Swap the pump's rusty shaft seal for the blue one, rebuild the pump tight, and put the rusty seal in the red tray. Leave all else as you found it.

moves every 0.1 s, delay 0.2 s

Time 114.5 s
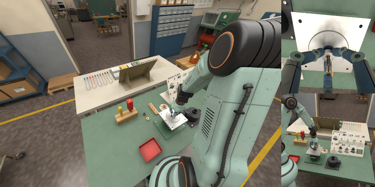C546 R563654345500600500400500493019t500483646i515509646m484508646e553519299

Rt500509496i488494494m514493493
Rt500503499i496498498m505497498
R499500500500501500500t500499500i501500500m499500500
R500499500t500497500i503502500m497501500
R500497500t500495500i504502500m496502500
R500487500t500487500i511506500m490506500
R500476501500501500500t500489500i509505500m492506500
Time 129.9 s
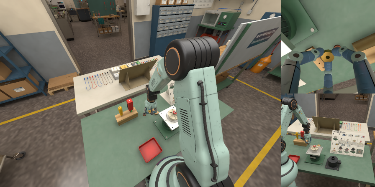C546 R520661357500600501409500542021t500482646i515508646m483510646e532529311

R539476490499455499500
R546476487499455499500
R550475485500454499500i484493492m516490491
R552475485500454499500
R547478487499456499500
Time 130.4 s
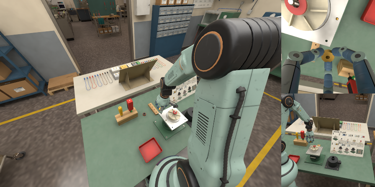C546 R541645351499600500408500460021t500482646i515508646m483510646e543518297

R541481488499458499500
R529492492499468499500
R517502495500481499500
R507505499500491499500
R502502500
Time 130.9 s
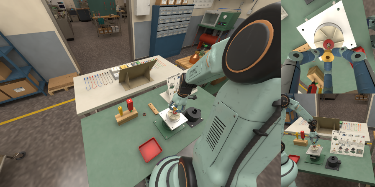C546 R561637346499600500456500410021t500482646i515509646m483510646e550512286

hold
R500500500
hold
R501502500
R501504500
R501504500
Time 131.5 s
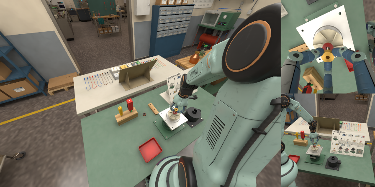C546 R562638345500600500461500408021t500482646i515509646m483510646e551513286

R501504500
R500505500
R500505500i484493492m517491491
R500505500
R500505500
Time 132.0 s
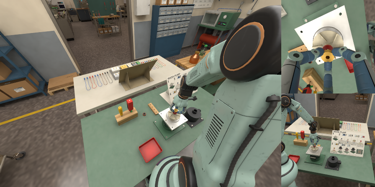C546 R563641345500600500460500408021t500482646i515509646m483510646e551513288

R500505500
R500504500
R500500500
hold
hold
hold
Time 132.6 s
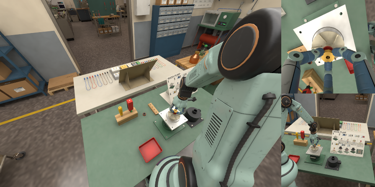C546 R563642345500600500460500408021t500482645i515509646m483510646e552514290

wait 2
R500500500500508500500
R500500500500518500500t500514493i481491489m520489488
R500500499500535500500i480491489m521488488
R500500499500551500500
R500500499500558500500
R500500499500559500500
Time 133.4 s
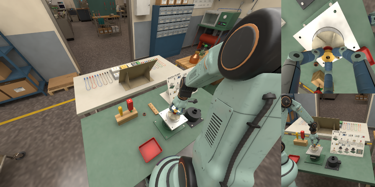C546 R563642345500600500436500423020t500482645i515509646m484510646e552514289

R499500499500559500500
R499500499500558500500
R499500500500559500500
R499500500500559500500
R499500500501560500500
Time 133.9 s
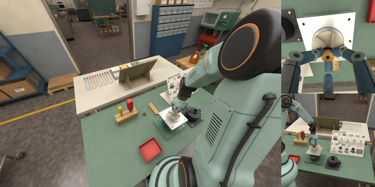C546 R562642345500600500402500522020t500482645i515509646m483510646e551514289

R499500500501559500500
R500500500500559500500
R500500501500558501500
R500500501501559501500
R500500501501559500500
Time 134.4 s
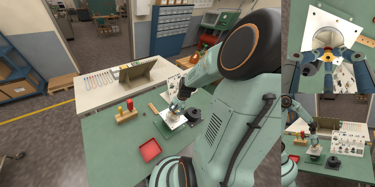C546 R562642345500600500476500597020t500482645i515509646m484511646e551514290

R500500501500559500500i479492488m521487487
R500500501500559500500
R500500501500559500500
R501500500501559500500
R501500500501559500500
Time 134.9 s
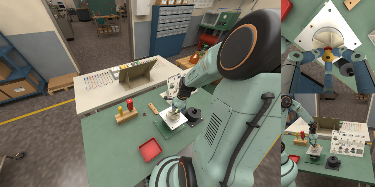C546 R562642346500600500576500566020t500482645i515509646m484510646e551514290

R501500500501560500500
R501500500500559500500
R501500500500559500500
R501500500501559500500
R501500499501559500500
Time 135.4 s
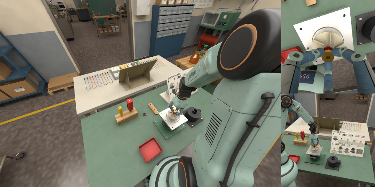C546 R562643346500600500592500461020t500482645i515509646m484510646e552514290

R501500499500559500500
R501500499500555500500
R500500500500534500500
R500500500500513500500
hold
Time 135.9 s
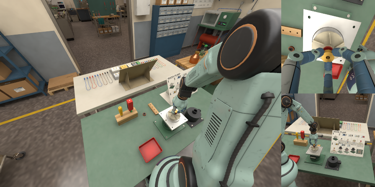C546 R563643345500600500510500400020t500482645i515509646m483510646e552514290

hold
R500500500500499500500t500511495i484494492m516491491
R500500500500497500500t500504499i494498498m506497498
R500500500500492500500t500499500i501500500m499500500
R500501500500484500500t500497500i503501500m498501500
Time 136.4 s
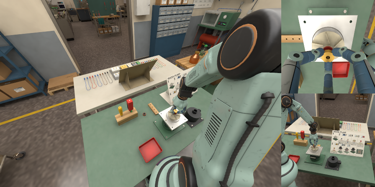C546 R563643346500600500499500400020t500482645i515509646m483510646e552514290

R500501500500466500500t500496500i504502500m497502500
R499500499500450500500
R499500499500443500500i502501500
R499500500500441500500t500498500i503501500
R500500500500441500500t500498500i503501500m499501500
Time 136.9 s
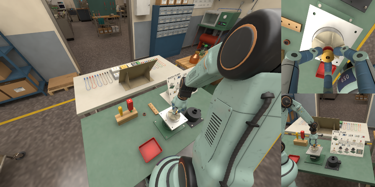C546 R563643345500600500546500411029t500478646i519511646m480512646e552514290

R500500500500441500500t500498500
R500500500500442500500m499500500
R500500500499442500500t500499500
R500500500499441500500
R500500500500440500500m499500500
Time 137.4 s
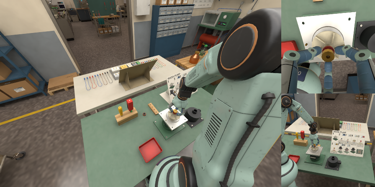C546 R562643345500600500600500502034t500475646i522512646m478513646e552514290

R500500500500440500500
R500500500500441500500
R500500500500441500500
R500500500500441500500
R500500500499441500500
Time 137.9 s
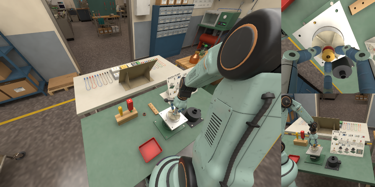C546 R562643345500600500543500590035t500475646i522513646m478513646e552514290

R500500500499441499500
R500500500500440500500
R500500500500441500500
R500500500500441500500
R500500500500441500500
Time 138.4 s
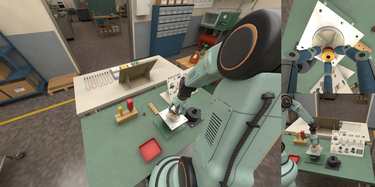C546 R562643345500600500438500579035t500475646i522513646m477513646e552514290

R500500500500441500500
R500500500500441499500
R500500500500441499500
R500500500499441500500
R500500500499442500500
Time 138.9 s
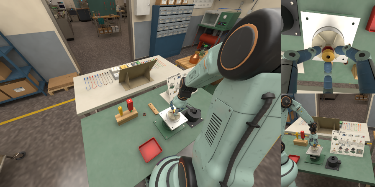C546 R562643345500600500402500480035t500475646i522513646m477513646e552514290

R500500500500445500500
R500500500500465500500
R500500500500488500500
hold
hold
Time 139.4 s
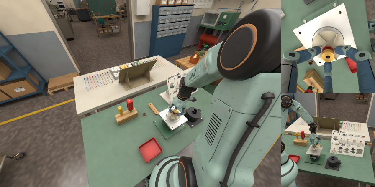C546 R562643345500600500460500408035t500475646i522513646m477513646e552514290

Rt500503500i496498500m504498500
R500500500500501500500
R500500500500502500500t500503500
R500500500500504500500t500503500i496498500m504498500
R500500500500510500500t500503500m504498500
R500500500500518500500t500503500i497498500
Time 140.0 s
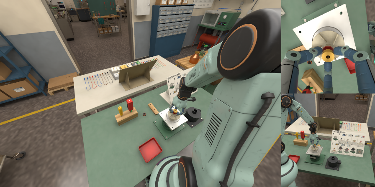C546 R562643345500600500460500408028t500478646i519511646m481511646e552514290

R500500500500535500500t500499500i499499499m501499499
R500500500500550500500t500506498i491495496m509495496
R500501500501557500500t500512494i483492491m515491491
R500500500501559500500t500516492i478489487m521487487
R500500500500558500500t500514493
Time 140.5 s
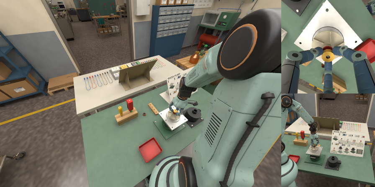C546 R562643345500600500420500440024t500480646i518508646m483510646e552514290

R500500501500559500500i479491488
R500500501500559500500
R500500500500559500500
R500500500500559500500m519487488
R501500500501559500500
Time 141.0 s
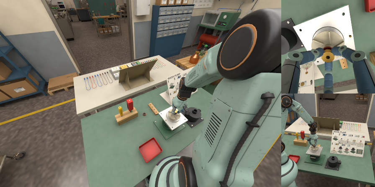C546 R562643345500600500410500544020t500482645i517507646m485510646e552514290

R501499500501558500500
R501499500500558500500i478493488
R501500500500558501500
R501500500501559500500
R501500500500560500500
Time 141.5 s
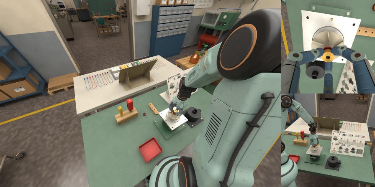C546 R562643345500600500498500600020t500482645i517507646m485510646e552514290

R501500500500559500500
R501500499500558500500
R500500499501558500500
R500500499501559500500
R500500499500559500500
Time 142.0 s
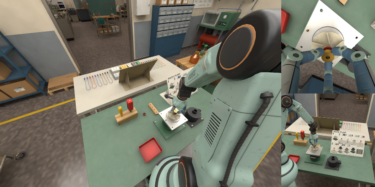C546 R562643345500600500588500547020t500482645i516507646m484510646e552514290

R500500499500559500500
R500500499500558500500
R500500499501558500500
R500500499501559500500
R500500499500559500500t500513494i478494488
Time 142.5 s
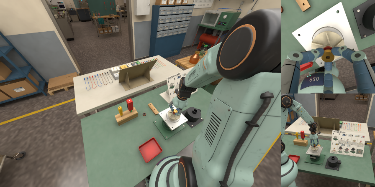C546 R562643345500600500582500442020t500482645i516507646m484510646e552514290

R500500500500555500500
R499500500500534500500
R499499500500512500500
hold
hold
